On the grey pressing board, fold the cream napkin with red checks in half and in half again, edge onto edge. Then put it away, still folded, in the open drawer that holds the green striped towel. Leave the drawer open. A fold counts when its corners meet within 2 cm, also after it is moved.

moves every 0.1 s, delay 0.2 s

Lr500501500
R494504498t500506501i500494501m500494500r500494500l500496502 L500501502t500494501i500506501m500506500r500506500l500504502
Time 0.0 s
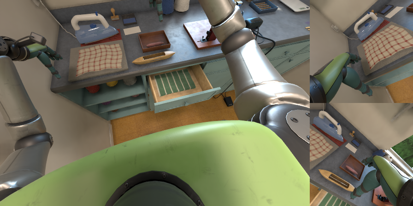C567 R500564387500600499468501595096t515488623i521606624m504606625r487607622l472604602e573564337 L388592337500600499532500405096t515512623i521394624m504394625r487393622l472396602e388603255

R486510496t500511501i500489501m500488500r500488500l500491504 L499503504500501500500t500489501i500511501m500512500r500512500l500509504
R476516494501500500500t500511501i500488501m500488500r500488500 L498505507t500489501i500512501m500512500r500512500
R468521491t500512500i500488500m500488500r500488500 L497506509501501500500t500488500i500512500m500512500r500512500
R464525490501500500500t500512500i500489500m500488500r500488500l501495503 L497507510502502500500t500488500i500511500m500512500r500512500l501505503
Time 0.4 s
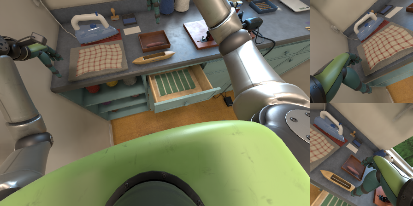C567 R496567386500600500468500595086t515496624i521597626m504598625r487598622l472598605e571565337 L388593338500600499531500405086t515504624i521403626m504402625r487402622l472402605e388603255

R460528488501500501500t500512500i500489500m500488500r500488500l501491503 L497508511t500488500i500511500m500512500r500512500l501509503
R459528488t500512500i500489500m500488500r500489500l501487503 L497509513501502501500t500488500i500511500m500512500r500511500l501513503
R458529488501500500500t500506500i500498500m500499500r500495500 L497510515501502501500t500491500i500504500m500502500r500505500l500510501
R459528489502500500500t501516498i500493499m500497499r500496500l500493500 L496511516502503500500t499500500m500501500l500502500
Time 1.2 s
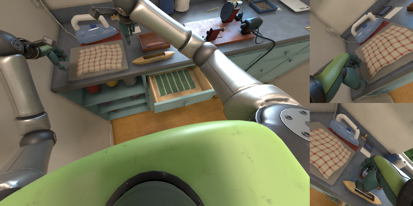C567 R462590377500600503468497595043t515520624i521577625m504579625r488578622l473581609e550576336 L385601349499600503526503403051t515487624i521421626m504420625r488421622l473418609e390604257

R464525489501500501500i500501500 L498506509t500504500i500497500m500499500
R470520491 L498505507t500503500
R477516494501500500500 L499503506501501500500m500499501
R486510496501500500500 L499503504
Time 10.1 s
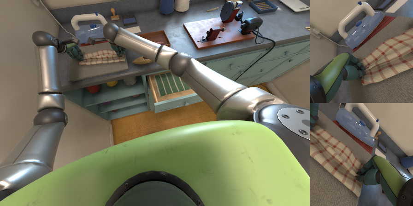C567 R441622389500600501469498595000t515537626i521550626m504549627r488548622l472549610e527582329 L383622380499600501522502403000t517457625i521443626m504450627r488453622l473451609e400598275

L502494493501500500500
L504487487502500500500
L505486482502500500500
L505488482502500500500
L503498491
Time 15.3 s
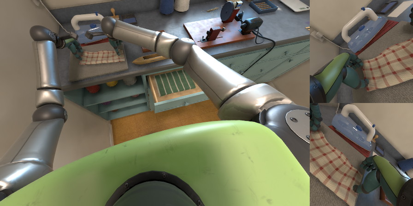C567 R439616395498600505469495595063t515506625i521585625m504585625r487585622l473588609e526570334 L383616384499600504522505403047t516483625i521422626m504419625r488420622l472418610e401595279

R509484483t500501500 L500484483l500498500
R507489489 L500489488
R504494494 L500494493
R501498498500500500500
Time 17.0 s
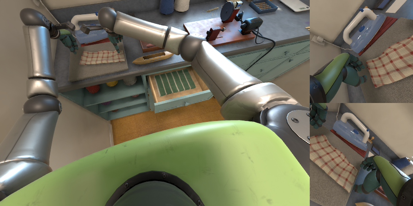C567 R444606387498600505469495595062t515508624i521585626m504585625r487586622l472588609e535569337 L381609384489599492519494402020t515471625i521436626m504436626r487435622l472432609e400586285

L498506512494502505500t500498500
L498507510495502504500
L499508509497501503500
L499511507499500502500
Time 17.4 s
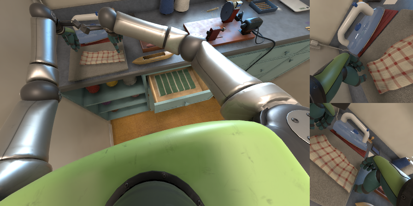C567 R444606387498600505469495595062t515508624i521585626m504585625r487586622l472588609e535569337 L380612390481597482516485402016t515469624i521438626m504437625r487437622l472435609e406576294

L499513505
L499512502
L500510501
L500510500
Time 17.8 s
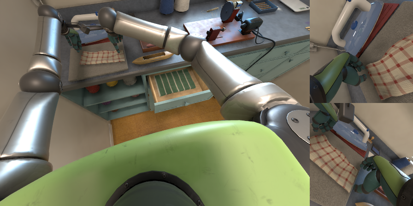C567 R444606387498600505469495595062t515508624i521585626m504585625r487586622l472588609e535569337 L379617393478595479516483403016t515468624i521438626m504437626r487437622l472435609e410571298

L500510500
L500509500
L501508501
hold
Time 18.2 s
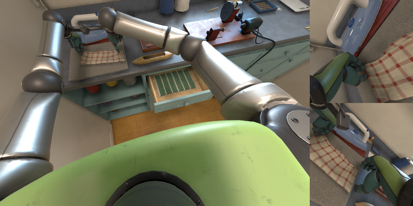C567 R444606387498600505469495595062t515508624i521585626m504585625r487586622l472588609e535569337 L379621393478595480516483403016t515468624i521438626m504437626r487437622l472435609e410572298

L500502499
hold
hold
L500502499i501498500
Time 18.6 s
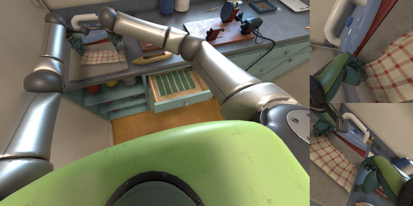C567 R444606387498600505469495595062t515508624i521585626m504585625r487586622l472588609e535569337 L379623394478596480516483403015t515468624i521439625m504437626r487437622l472435609e411572298

L500502497
L500503495
L500503494
L500503492
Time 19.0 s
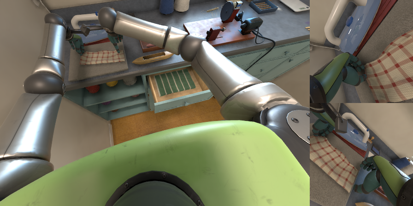C567 R444606387498600505469495595062t515508624i521585626m504585625r487586622l472588609e535569337 L379622393478596480516483403016t515469624i521437625m504437626r487437622l472435609e410573297

L500503491i500501500
L500503491
L500503491
L499503492i500502500
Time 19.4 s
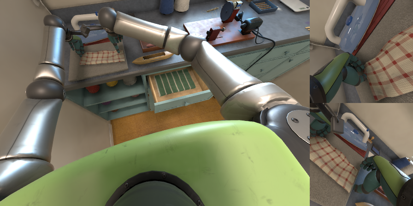C567 R444606387498600505469495595062t515508624i521585626m504585625r487586622l472588609e535569337 L380622391478596481516484403017t515469624i521436625m504437626r487437622l472435609e408578294

L499503493
hold
L500503497
hold
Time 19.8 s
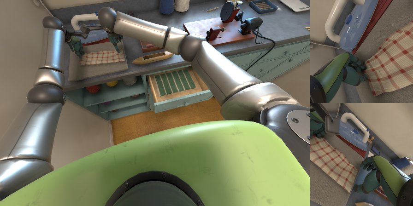C567 R444606387498600505469495595062t515508624i521585626m504585625r487586622l472588609e535569337 L380622388478596481516484403016t515469624i521438626m504437626r487437622l472435609e406581291

hold
L499498499t500497500i500504500m500503500r500503500l500504500
L499494499500500500500t500495500i500506500m500506500r500506500l500506500
L499490502502501499500t500495500
L499490506502501498500t500496499i500503499m500502499r500507500l500506500
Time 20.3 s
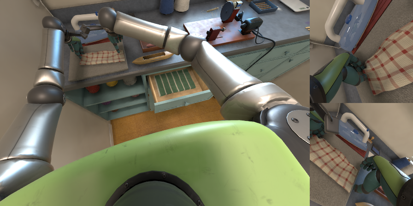C567 R444606387498600505469495595062t515508624i521585626m504585625r487586622l472588609e535569337 L379622388478596480516483403013t515467625i521440626m504439626r487438622l472437609e406581291

L499494509502501497500t501490497i499505498m500502499r500507500l500506500
L499498511502501495500t500499500i500501500m500501500r500500499l501500500
L499500512502501495500i500499501
L499500512502501496500r500496500
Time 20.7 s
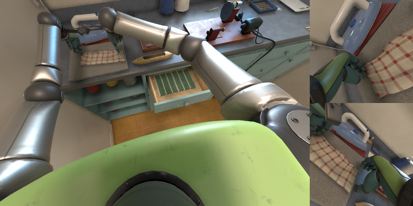C567 R444606387498600505469495595062t515508624i521585626m504585625r487586622l472588609e535569337 L379619390482597483514486402000t516459623i521446624m504443625r487447622l472444610e406579292

L500500507
L500499502500500499500
hold
L500500500
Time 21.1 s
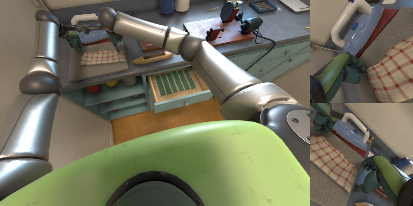C567 R444606387498600505469495595062t515508624i521585626m504585625r487586622l472588609e535569337 L379619394487598485512487402003t515462624i521444626m504444625r487443622l473441609e408572297

L500501500
L501504501501500500500
L502507501502500500500
L502508499502500500500
L500508496
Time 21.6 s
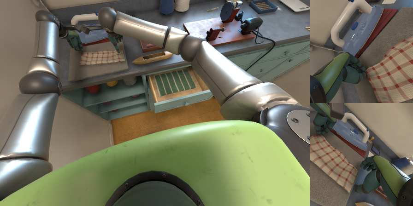C567 R444606387498600505469495595062t515508624i521585626m504585625r487586622l472588609e535569337 L379620395487598486512487402003t515462624i521444626m504444625r487443622l473441609e408572296

L500506495
L501505495
L501503495
L500503494
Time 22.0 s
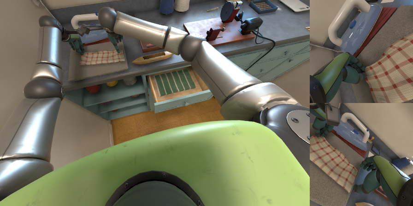C567 R444606387498600505469495595062t515508624i521585626m504585625r487586622l472588609e535569337 L380623393487598487512489401003t515462624i521444626m504444625r487443622l473441609e407577294

L500502493
L500502492
L501502492
L500502494i500501499
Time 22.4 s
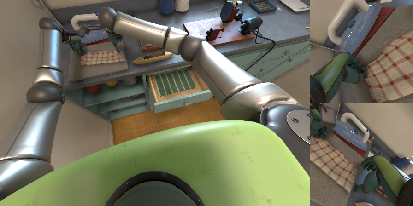C567 R444606387498600505469495595062t515508624i521585626m504585625r487586622l472588609e535569337 L380623391487598488512489401004t515462624i521443626m504444625r487443622l473441609e405582291

L500502496
hold
hold
hold
